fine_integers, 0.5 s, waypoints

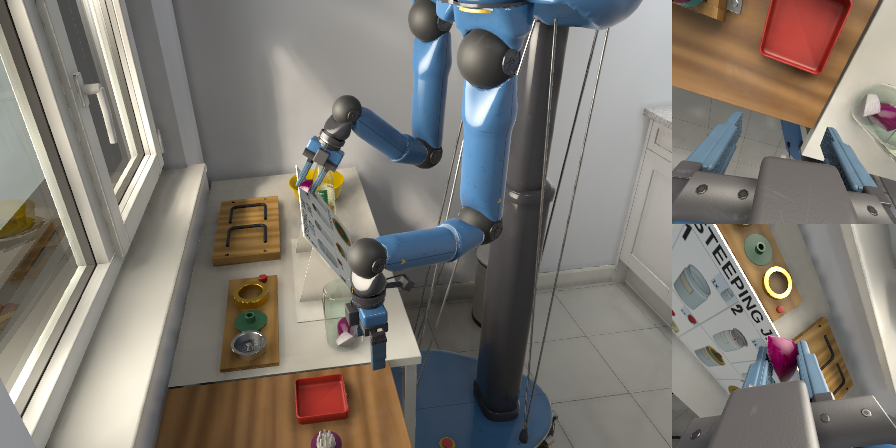R 436 -80 308, 53 6 -85, 82 -28 49, 31. L 339 366 138, 0 0 -100, 16 -99 0, 94. Base. Camera 444 1197 925, -5 -86 -50, -99 10 -6
43564,-7996,30833,22015,16834,6813,3091,33913,36623,13836,31296,2527,-6,9400,0,0,0

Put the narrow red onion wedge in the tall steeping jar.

39512,10284,24067,20941,21200,2748,2801,33922,36627,13826,31289,2526,-7,9400,21,-5,0
